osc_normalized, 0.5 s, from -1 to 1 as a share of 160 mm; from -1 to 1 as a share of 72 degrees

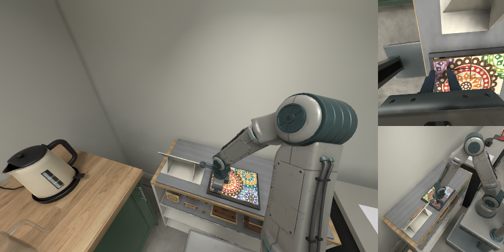R 393 138 865, 0 0 -100, 100 -3 0, 28. Base. Camera 6 174 1556, 75 22 -62, 28 -96 0

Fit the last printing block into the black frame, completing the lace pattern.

[-0.006, 0.005, -0.055, 0.000, 0.000, 0.000, 0.98, 0.000, 0.000, 0.000]
